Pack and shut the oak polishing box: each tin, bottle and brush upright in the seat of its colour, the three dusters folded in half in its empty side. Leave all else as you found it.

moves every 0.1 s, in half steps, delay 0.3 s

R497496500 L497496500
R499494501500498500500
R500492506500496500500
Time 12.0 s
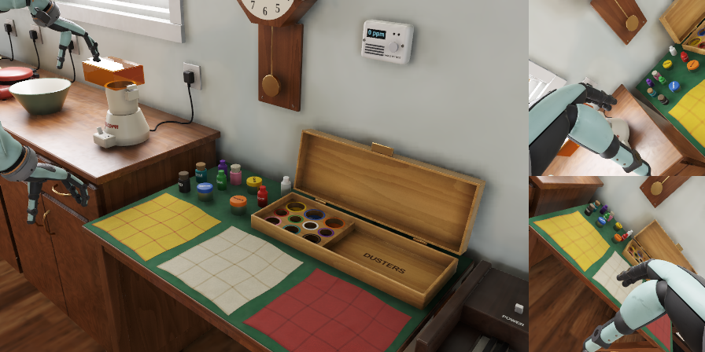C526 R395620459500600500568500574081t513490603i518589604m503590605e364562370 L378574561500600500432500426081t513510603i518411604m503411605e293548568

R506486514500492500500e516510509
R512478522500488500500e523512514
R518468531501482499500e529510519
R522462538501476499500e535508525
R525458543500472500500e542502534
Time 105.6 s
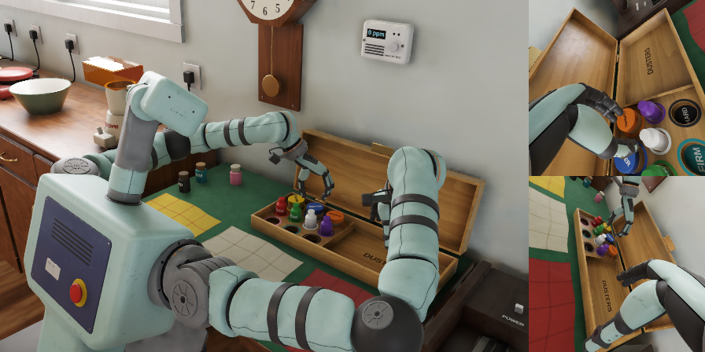C526 R551632462500600500494500600081t513490603i518589604m503590605e532614374 L524654540500600500401500516038t513486605i518435605m503435606e433627559

L449496562500502500500
L449496562500504500500t500501500i500498500m500499500
L449498565
L451498564500502500500t500502500m500498500
L449496562501504501500
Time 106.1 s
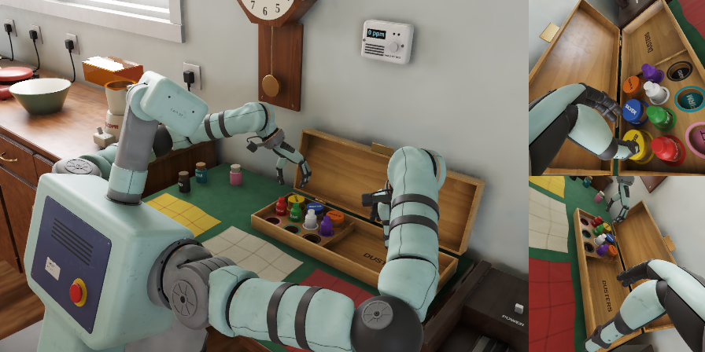C526 R551632462500600500494500600081t513490603i518589604m503590605e532614374 L511654557501600500402501519041t512487605i518434606m503434606e419629567

L449496562i500499500
L449498562500502500500
L449498562500502500500t500501500i500498500m500499500
L449498562500504500500i500499500
L449496562t500502500i500499500m500499500
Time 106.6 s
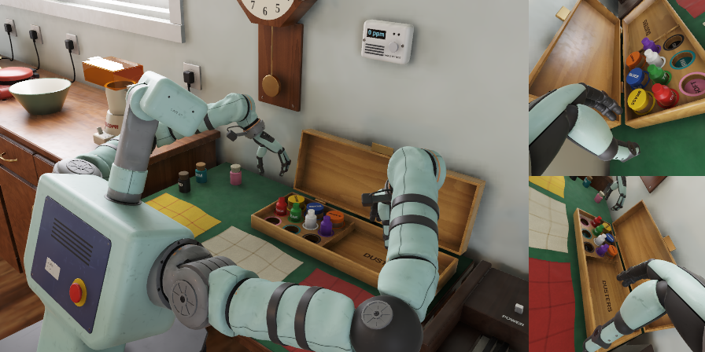C526 R551632462500600500494500600081t513490603i518589604m503590605e532614374 L497654574501600500402500522044t512489605i518433605m503432606e406630572

L449498562500502500500i500499500
L449498562500502500500m500498500
L449498562501504501500i500499500
L451498561t500501500i500499500
L454508558500502500500
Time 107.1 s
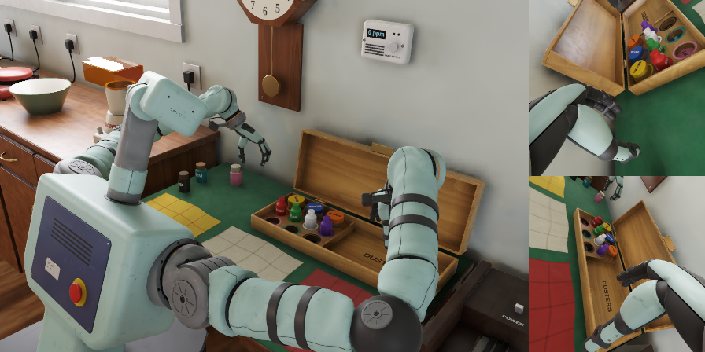C526 R551632462500600500494500600081t513490603i518589604m503590605e532614374 L484654591501600500403501524047t512491605i518431605m503431606e397631574

L458522554500502500500
L471546533
L486564515e497526497
L496560504
L499548499
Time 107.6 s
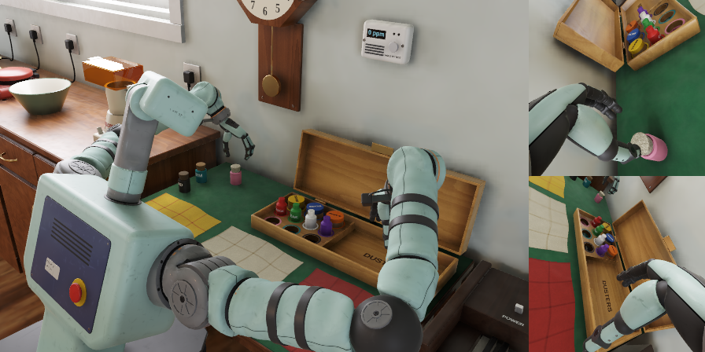C526 R551632462500600500494500600081t513490603i518589604m503590605e532614374 L471658607501600500404501527049t512491605i518430605m503430606e393632574

L498532496
L499518499
L499506499
hold
hold
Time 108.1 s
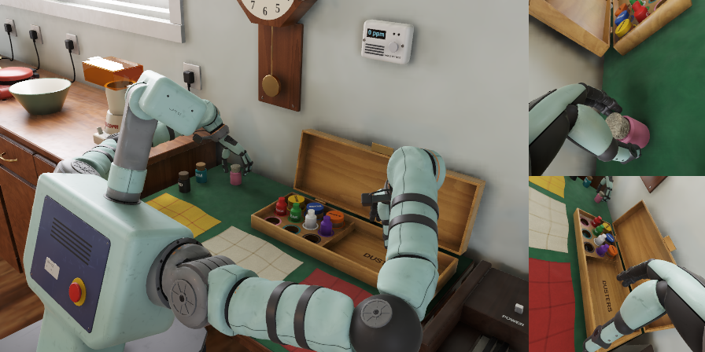C526 R551632462500600500494500600081t513490603i518589604m503590605e532613374 L471672608501600500404501527049t512491605i518430605m503430606e391638573

Lt501497500i500503500m500503500
Lt501492500i500508500m500509500
Lt500488500i500512500m500512500
Lt500489500i500512500m500512500
Lt500496500i500506500m500506500
Li500501499m500501499
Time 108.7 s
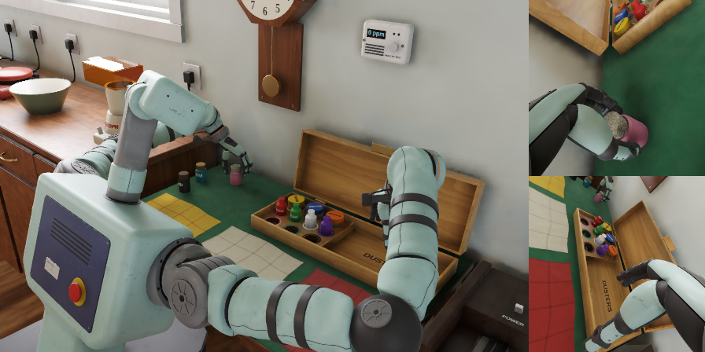C526 R551632462500600500494500600081t513490603i518589604m503590605e532613374 L471672608501600500404501527040t513487605i518435605m503435606e391639573

Lt501492498i499504498m500501498
Lt501486497i499507498m500503498
Lt501486497i499508499m500504499
Lt501486497i500509498m500506499
Li500510498
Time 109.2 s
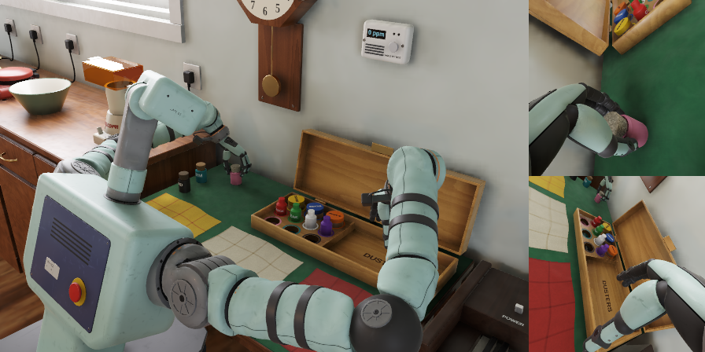C526 R551632462500600500494500600081t513490603i518589604m503590605e532613374 L471672608501600500404501527030t513483605i518440605m503440605e391639573

hold
hold
L499490499
L499482499
L497470497
L497456497
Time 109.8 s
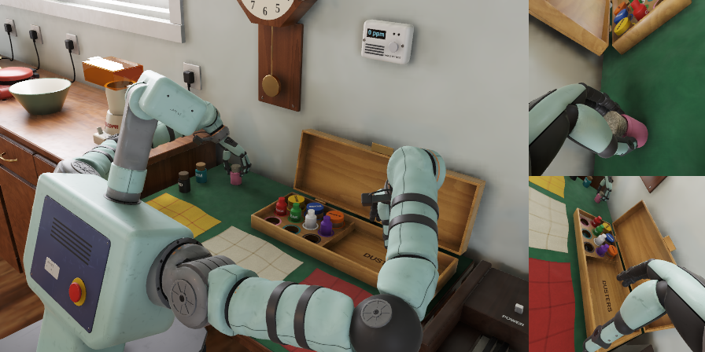C526 R551632462500600500494500600081t513490603i518589604m503590605e532613374 L471672608501600500404501527029t513482605i518441605m503441605e391639573

L498442496
L500432492
L504438476
L509452456
L510472440
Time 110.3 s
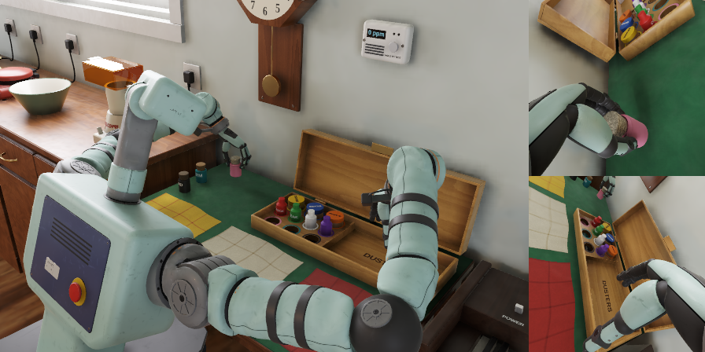C526 R551632462500600500494500600081t513490603i518589604m503590605e532613374 L471663608501600500404501527029t513482605i518441605m503441605e391634574

L512488432
L515496429
L515496429499502501500
L512496429
L512496429
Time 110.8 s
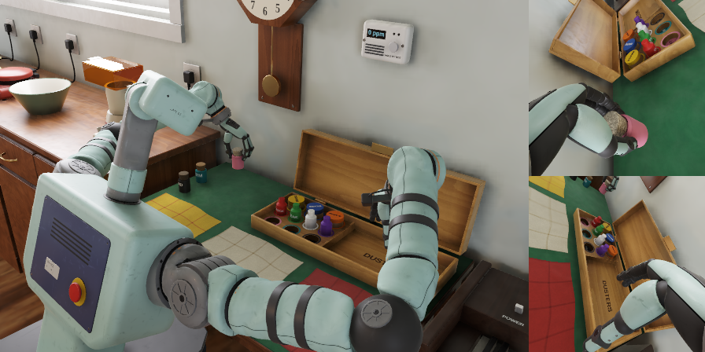C526 R551632462500600500494500600081t513490603i518589604m503590605e532613374 L474653595500600501404500527029t513482605i518441605m503441605e388630574

L512496429
L515496429t500486497i499509498
L516496430
L518496432
L522496433
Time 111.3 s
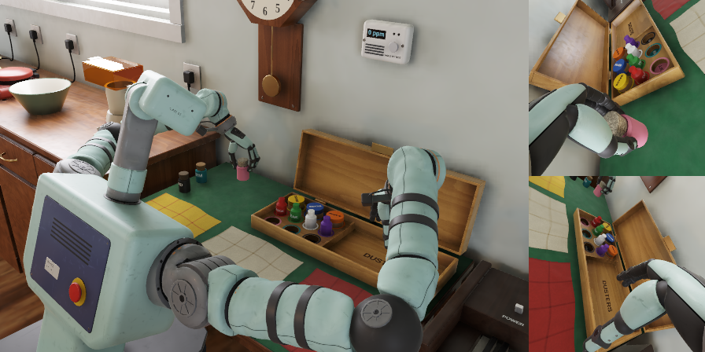C526 R551632462500600500494500600081t513490603i518589604m503590605e532613374 L478653576500600500404499527029t513482605i518441605m503441605e388630574

L528496433
L532498437
L538498440
L542500444
L544504448
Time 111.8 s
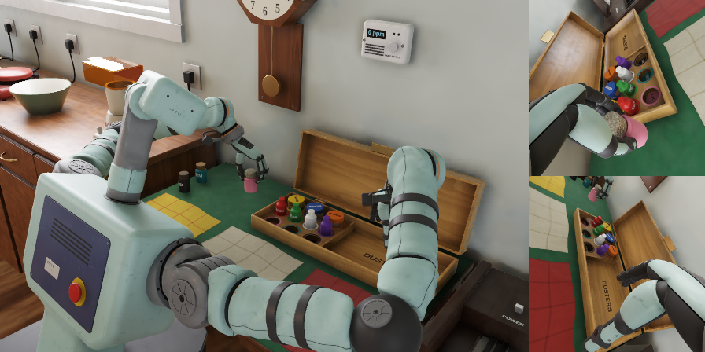C526 R551632462500600500494500600081t513490603i518589604m503590605e532613374 L485653557500600500404500527029t512482605i518441605m503441605e394630574

L537520458
L526538470
L512544484
L501540496
L497528500
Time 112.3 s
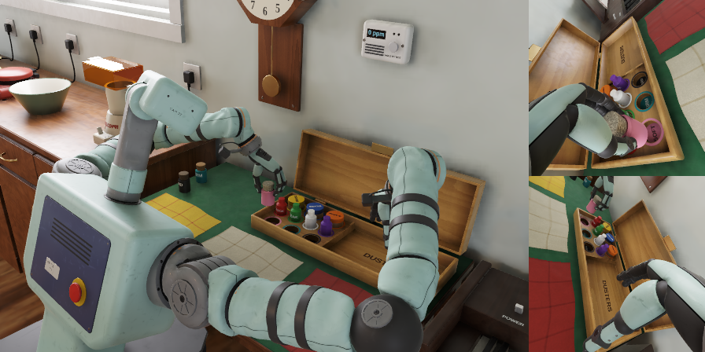C526 R551632462500600500494500600081t513490603i518589604m503590605e532613374 L497656543499600500404499527029t512482605i518441605m503441605e407630571

L496514499
L496504499
L497500500
hold
L497496500
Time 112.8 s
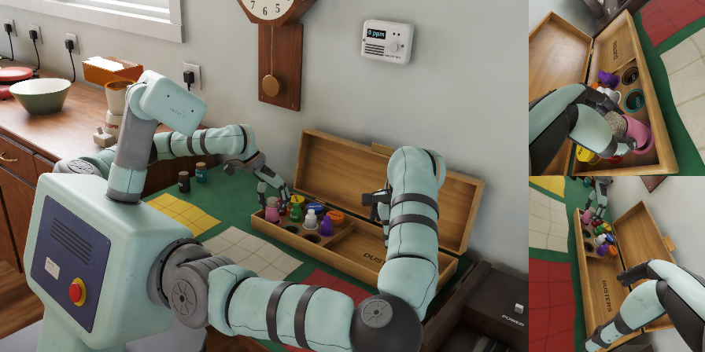C526 R551632462500600500494500600081t513490603i518589604m503590605e532613374 L499665541500600500404500527029t512482605i518441605m503441605e409636570

L497496500
L499500501
L499504501
L499506501501498499500
L497508500
L497508500
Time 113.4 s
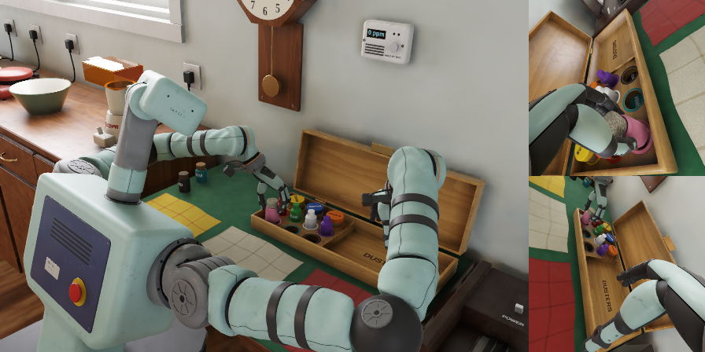C526 R551632462500600500494500600081t513490603i518589604m503590605e532613374 L499666541500600500404500527029t512482605i518441605m503441605e409637570

L497506500
L497506500
L499506499
L499506499
L497506500
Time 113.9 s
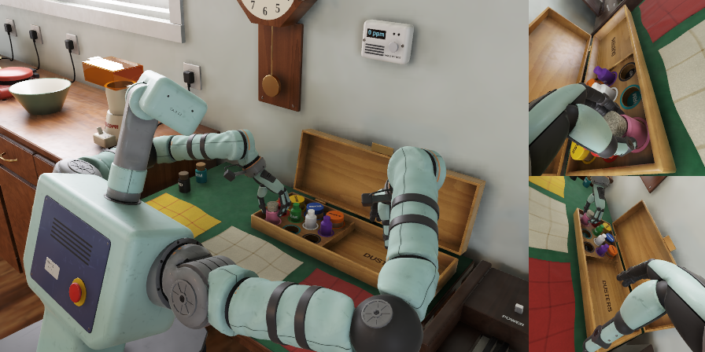C526 R551632462500600500494500600081t513490603i518589604m503590605e532613374 L499669541500600500404500526029t512482605i518441605m503441605e408639570

hold
hold
hold
Lt500493499i500504499m501503499
Lt500499500i500501500m500501500
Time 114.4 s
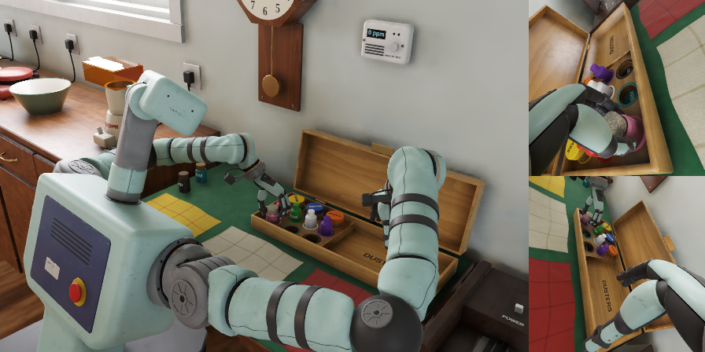C526 R551632462500600500494500600081t513490603i518589604m503590605e532613374 L499671541500600500404500526029t512483605i518441605m503441605e408640570

Lt500501500i500499500m500499500
Lt500501500i500498500m500498500
Lt500502500i500498500m500497500
Lt500503500i500497500m500497500
Lt500506500i500494500m500494500
Lt500504500i500495500
Lt500502500
hold
L496494499
L496488499
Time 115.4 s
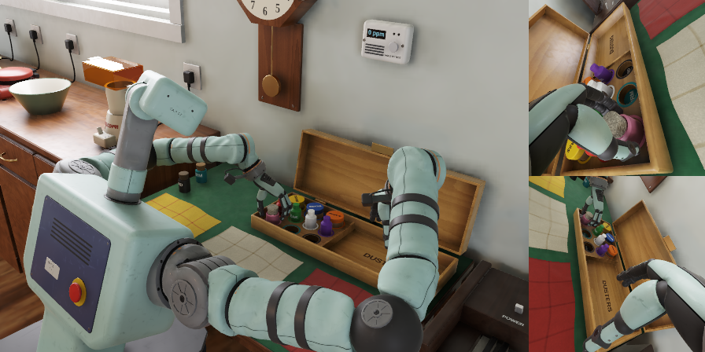C526 R551632462500600500494500600081t513490603i518589604m503590605e532613374 L499671541500600500404500526043t512489605i518434605m503433606e408640570

L497478500
L499466499
L499458499
L497458500
L497464500
L497474500
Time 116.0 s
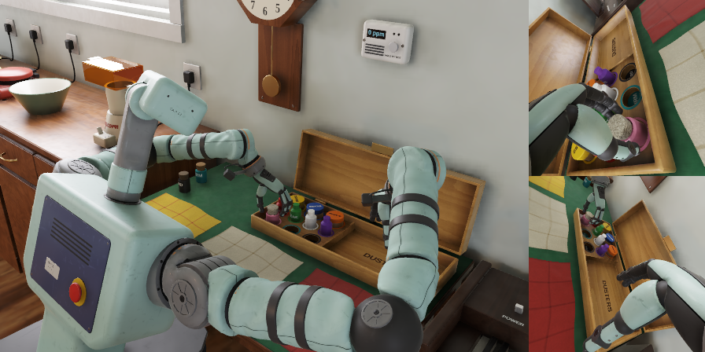C526 R551632462500600500494500600081t513490603i518589604m503590605e532613374 L499667541500600501404500527043t512489605i518433605m503433606e408637570

L497482500
hold
hold
hold
L494494503
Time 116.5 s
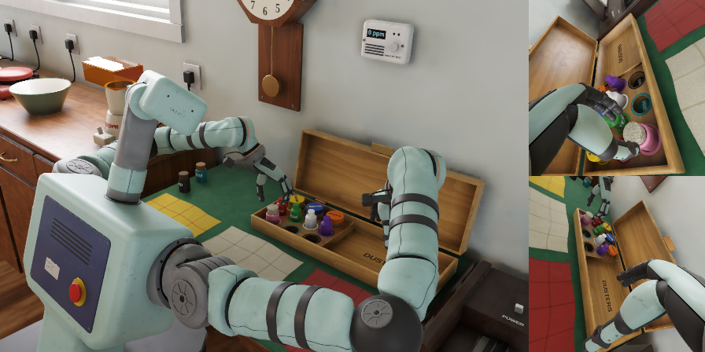C526 R551632462500600500494500600081t513490603i518589604m503590605e532613374 L499659541500600500404500527043t512489605i518433605m503433606e409633571

L490488510
L482480519
L475474526
L467476538500496500500
L462482546500492500500i500499500
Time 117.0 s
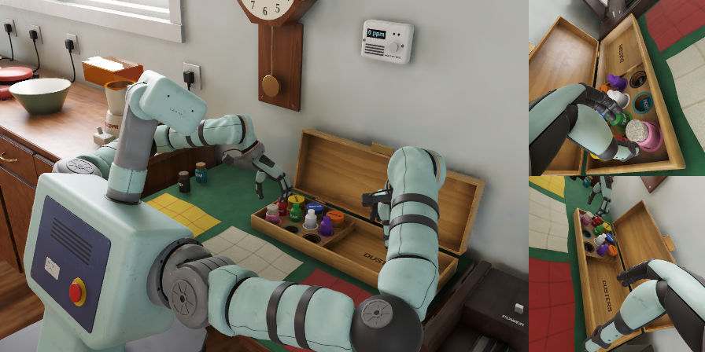C526 R551632462500600500494500600081t513490603i518589604m503590605e532613374 L498658543500600501404500527043t512489605i518433605m503433606e408632571

L455490554500490500500
L452496559500488500500t500501500m500499500
L451498561499486501500
L449498562499486501500i500499500
L449496562500486500500
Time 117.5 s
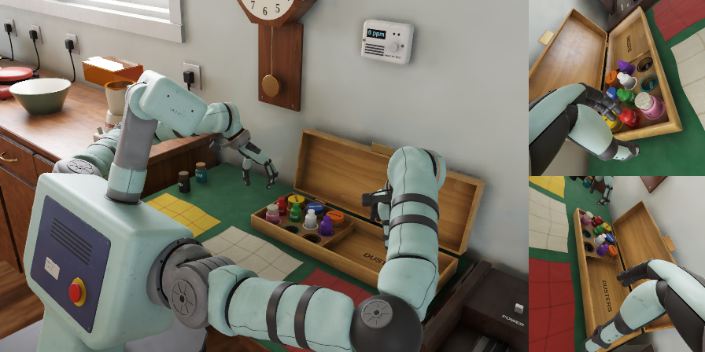C526 R551632462500600500494500600081t513490603i518589604m503590605e532613374 L488654555501600501402500521044t512489605i518433605m503433606e397629573

L451496561500486500500i500499500
L451498561500486500500
L448500561500486500500t500501500i500499500m500499500
L449498562501486501500
L451496561501488501500
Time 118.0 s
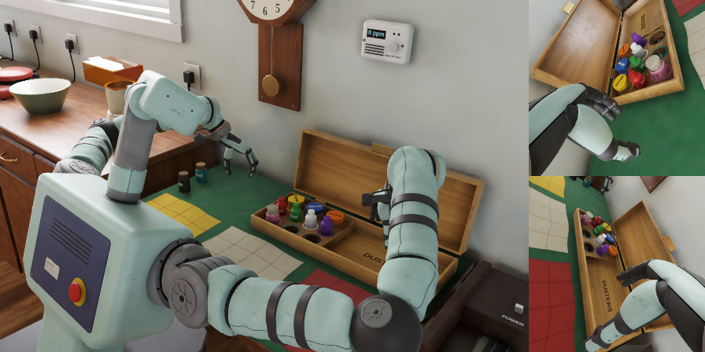C526 R551632462500600500494500600081t513490603i518589604m503590605e532613374 L475654572500600500400500507045t512490605i518432605m503432606e382628574

L451496561500488500500
L451498561500486500500t500501500i500499500m501499500
L451498561500486500500
L451498561501486501500
L449498559501486501500
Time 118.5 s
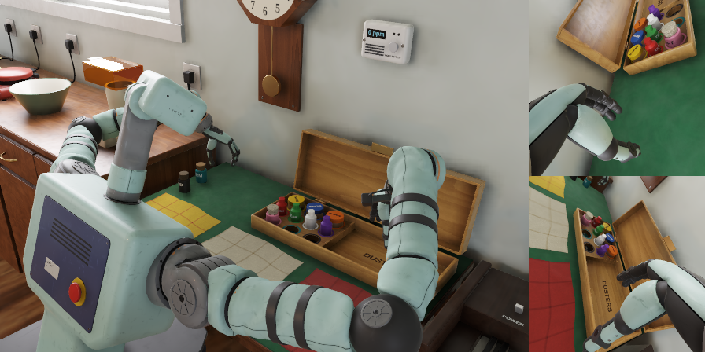C526 R551632462500600500494500600081t513490603i518589604m503590605e532613374 L461654589500600499400500495047t512490605i518431605m503431606e369626572

L451498558500486500500t501501500i500499500m500499500
L455510554500486500500
L463524545501488501500
L475546529t500501500
L488564513
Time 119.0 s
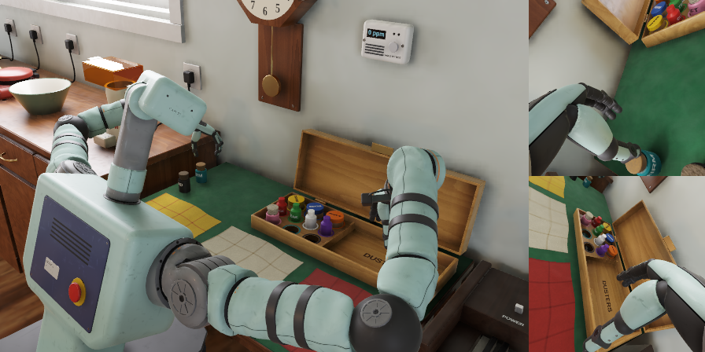C526 R551632462500600500494500600081t513490603i518589604m503590605e532613374 L448654605501600499402500482049t513491605i518430605m504430606e361624569

L496560502
L499548499
L500532497e506510503
L500518497
hold
